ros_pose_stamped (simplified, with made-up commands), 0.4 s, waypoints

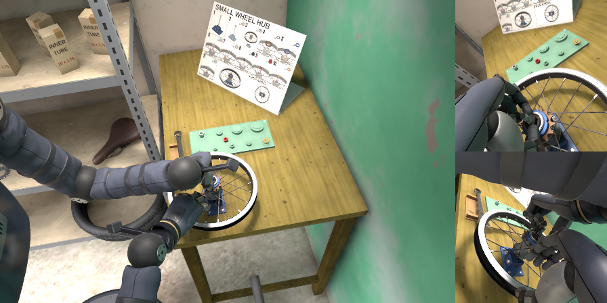R 404 165 115, 18 29 -94, 50 80 34, 40, tips 15 20 124, 21 75 125, 4 74 126, -12 75 122, -27 77 109. L 475 263 110, 14 0 -99, -10 -99 -2, 7, tips 18 -30 107, 18 -60 108, 6 -44 74, -10 -40 66, -22 -39 59. Base. Camera 475 -289 897, 6 63 -77, 98 -17 -6
right_pose: {position: {x: 0.4039, y: 0.1647, z: 0.1153}, orientation: {x: 0.273, y: 0.946, z: 0.166, w: 0.047}}
right_gripper: {position: 0.0398}
right_thumb: {thumb_x: 0.0148, thumb_y: 0.0196, thumb_z: 0.1240}
right_index: {index_x: 0.0209, index_y: 0.0746, index_z: 0.1253}
right_middle: {middle_x: 0.0039, middle_y: 0.0743, middle_z: 0.1255}
right_ring: {ring_x: -0.0124, ring_y: 0.0750, ring_z: 0.1215}
right_little: {little_x: -0.0271, little_y: 0.0769, little_z: 0.1091}
left_pose: {position: {x: 0.4753, y: 0.2632, z: 0.1102}, orientation: {x: -0.996, y: 0.052, z: -0.072, w: 0.006}}
left_gripper: {position: 0.0068}
left_thumb: {thumb_x: 0.0175, thumb_y: -0.0301, thumb_z: 0.1067}
left_index: {index_x: 0.0180, index_y: -0.0602, index_z: 0.1084}
left_middle: {middle_x: 0.0062, middle_y: -0.0436, middle_z: 0.0742}
left_ring: {ring_x: -0.0097, ring_y: -0.0402, ring_z: 0.0658}
left_little: {little_x: -0.0215, little_y: -0.0392, little_z: 0.0594}
base: {forward: 0.0000, left: 0.0000, turn_left: 0.000}

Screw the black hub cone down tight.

right_pose: {position: {x: 0.4037, y: 0.1646, z: 0.1151}, orientation: {x: 0.277, y: 0.945, z: 0.165, w: 0.050}}
right_gripper: {position: 0.0403}
right_thumb: {thumb_x: 0.0149, thumb_y: 0.0187, thumb_z: 0.1243}
right_index: {index_x: 0.0209, index_y: 0.0748, index_z: 0.1252}
right_middle: {middle_x: 0.0040, middle_y: 0.0740, middle_z: 0.1252}
right_ring: {ring_x: -0.0123, ring_y: 0.0744, ring_z: 0.1215}
right_little: {little_x: -0.0271, little_y: 0.0771, little_z: 0.1090}
left_pose: {position: {x: 0.4769, y: 0.2640, z: 0.1098}, orientation: {x: -0.945, y: 0.319, z: -0.070, w: -0.013}}
left_gripper: {position: 0.0000}
left_thumb: {thumb_x: 0.0191, thumb_y: -0.0443, thumb_z: 0.0991}
left_index: {index_x: 0.0212, index_y: -0.0468, index_z: 0.0997}
left_middle: {middle_x: 0.0063, middle_y: -0.0437, middle_z: 0.0701}
left_ring: {ring_x: -0.0097, ring_y: -0.0402, ring_z: 0.0628}
left_little: {little_x: -0.0205, little_y: -0.0393, little_z: 0.0564}
base: {forward: 0.0002, left: 0.0000, turn_left: 0.000}
